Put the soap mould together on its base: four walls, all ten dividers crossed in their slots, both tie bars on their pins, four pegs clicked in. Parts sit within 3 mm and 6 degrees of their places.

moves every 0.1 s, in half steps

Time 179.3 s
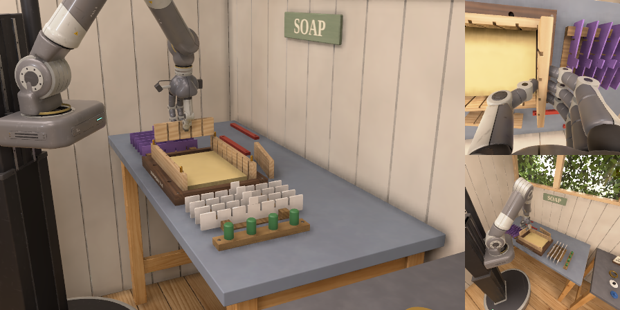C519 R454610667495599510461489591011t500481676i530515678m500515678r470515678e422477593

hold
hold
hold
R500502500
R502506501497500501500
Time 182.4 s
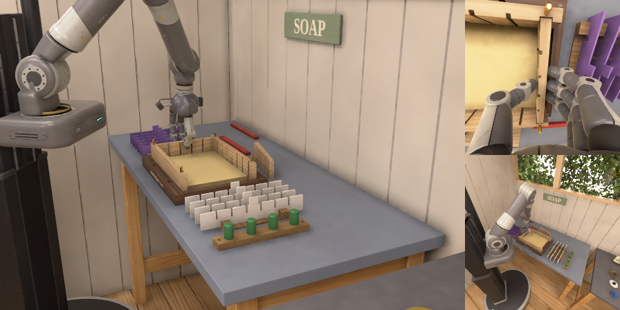C519 R455625667496599509461490591018t500477676i530519678m500519678r470518678e430484599

R519442495500514500500t500495500i500506500r500506500
R538452490500528500500t500497500
R558474485500544500500
R574490481501556503500
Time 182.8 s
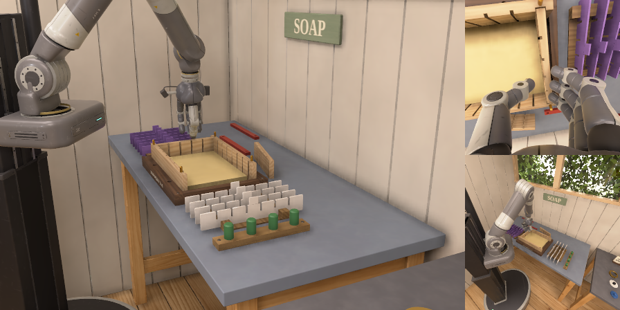C519 R461615665498599510476490597028t500473676i530524678m500524678r470524679e425480596

R584498480502564501500
R589500478500566500500e516516505
R589500478498566499500e518518508
R590500477499568497500
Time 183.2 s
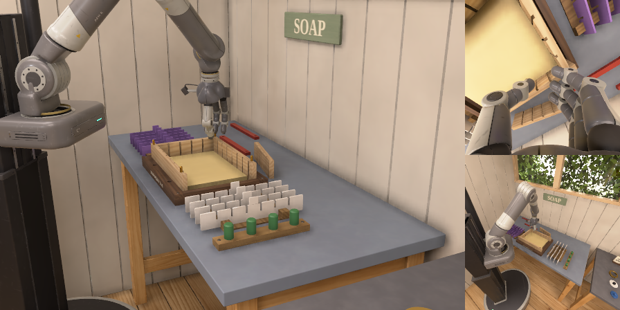C519 R480615661502599510525490596028t500473676i530524678m500524678r470524679e429483597

R589502478501568498500
R589508478501568498500
R590514477499568497500
R588520480499566497500
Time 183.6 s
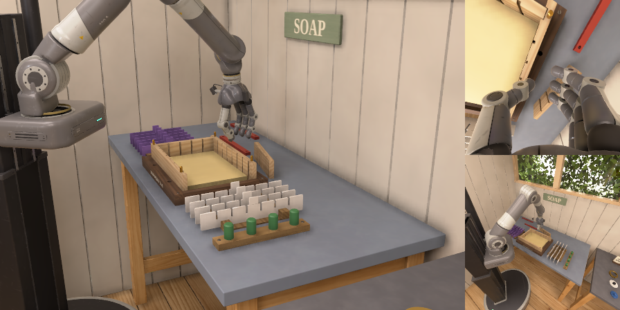C519 R503616655507599507575490565028t500473676i530524678m500524678r470524679e435489601

R586524481499564497500
R576526482499556497500
R562522485501546498500
R543514490501532498500
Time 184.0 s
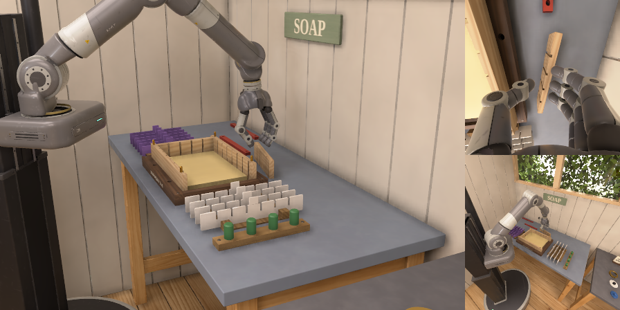C519 R519622651510599503596490527028t500473676i530524678m500524678r470524679e442498607

R525508494499518497500
R511504497499508497500
hold
hold
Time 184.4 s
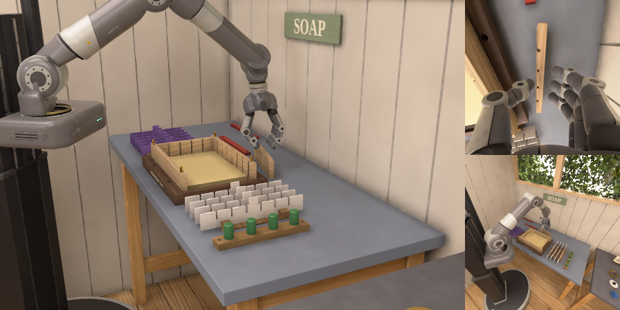C519 R523623650511599502598489518028t500473676i530524678m500524678r470524679e443500609

hold
R497508501
R497518501
R498534499
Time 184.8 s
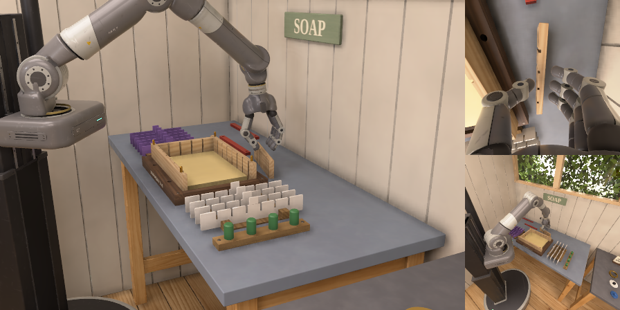C519 R523625650511599502598489519028t500473676i530524678m500524678r470524679e444501609

R500544500
R500538500
R501524498
R501510498
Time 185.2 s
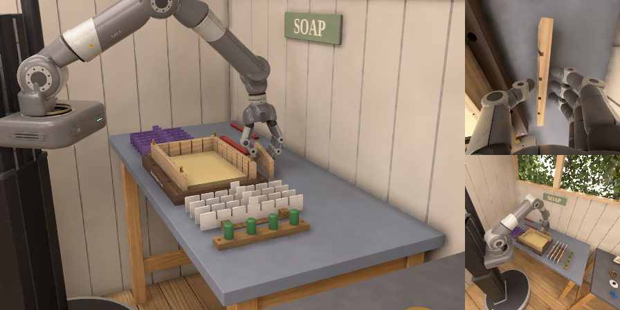C519 R523633650511599502598489519028t500473676i530524678m500524678r470524679e446505610

hold
hold
hold
Rt500506500i500494500m500495500r500494500
hold
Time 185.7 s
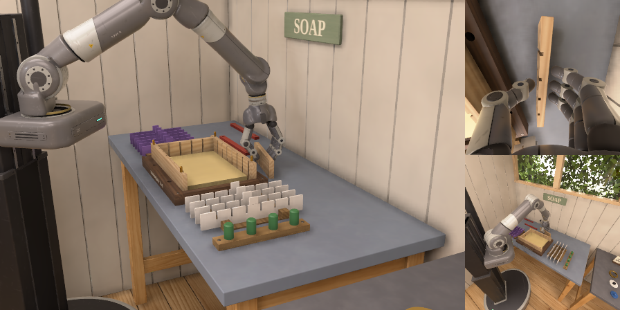C519 R523633650511599502598489519027t500474676i530524678m500524678r470524679e446505610

Rt500506500i500494500m500495500r500494500
Rt500506500i500494500m500495500r500494500
Rt500506500i500494500m500495500r500494500
Rt500506500i500494500m500495500r500494500
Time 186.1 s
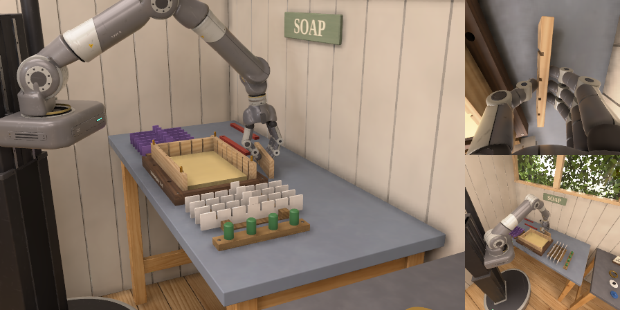C519 R523633650511599502598489519014t500480677i530517679m500517678r470516679e446505610

Rt500501499i500499499m500494500r500499499
Rt500506497i500497498m500498499r500496498
Rt500511495i500494497m500496498r500494497
Rt500517493i500491497m500494497r500491497
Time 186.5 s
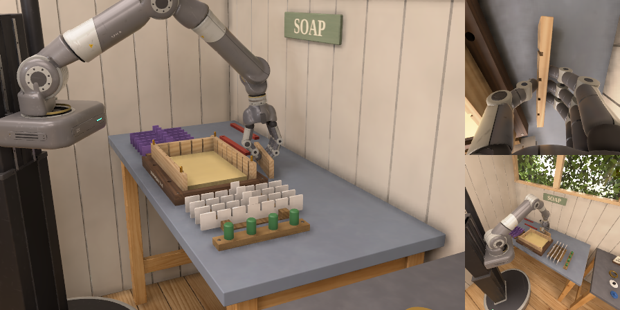C519 R523633650511599502598489519012t500480676i530516678m500516678r470515678e446505610

R500492500t500517493m500493497
R500478500r500491497
R498454496500502500500
R493424491500506500500
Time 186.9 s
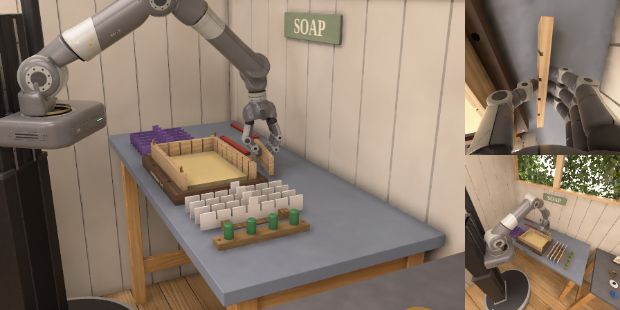C519 R523630650511599502598489518011t500481676i530515678m500515678r470515678e444502610

R483406478500516500500
R471398459499530502500
R458412438499544502500
R443436420500558500500e435430473
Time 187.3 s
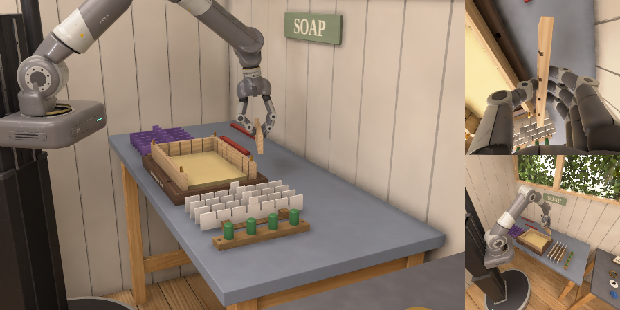C519 R517608641512599500599488496011t500481676i530515678m500515678r470515678e432487606

R433462409499566502500
R431482404501570503500
R433496405501570503500
R431500404499570502500
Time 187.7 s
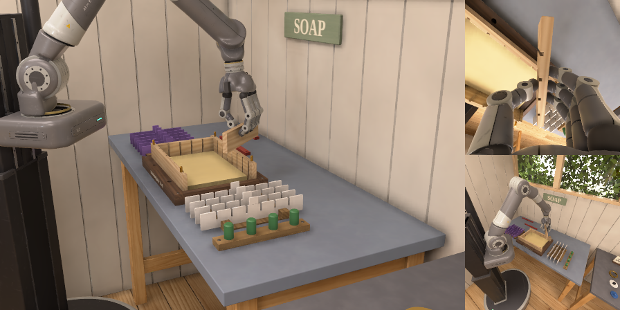C519 R502603621510599495584489447011t500481676i530515678m500515678r470515678e419475601

R435500406499568502500
R438498412499564502500
R449506426499552502500
R461520447499538502500
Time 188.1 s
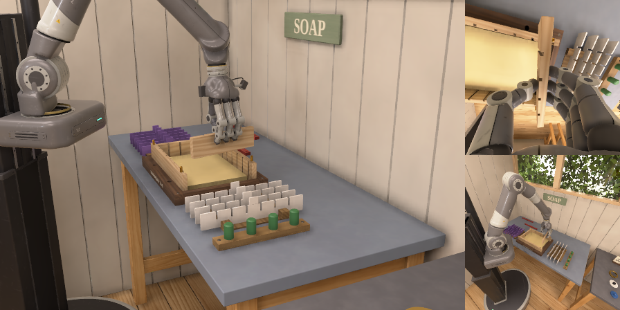C519 R488603602506599491550489414011t500481676i530515678m500515678r470515678e410470599

R478530466499524502500
R490532485499512502500
R496524495
hold
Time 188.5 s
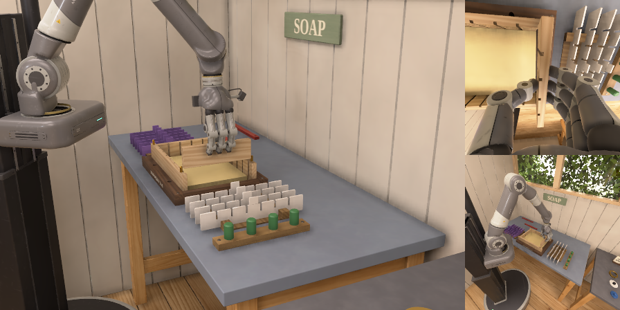C519 R485610597504599490539489409011t500481676i530515678m500515678r470515678e412471598

hold
R500498500
hold
R500502500
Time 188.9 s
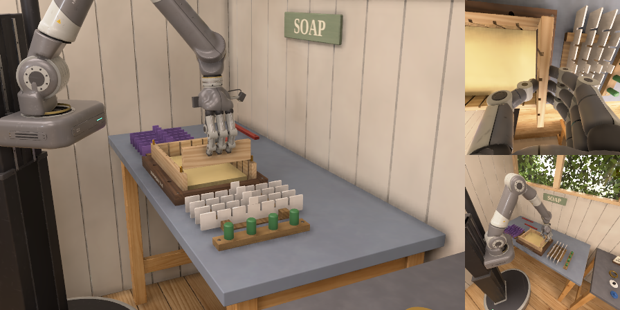C519 R485610597504599490540489409011t500481676i530515678m500515678r470515678e412471599

R500506500498500499500
R502508501
R500508500
R500508500
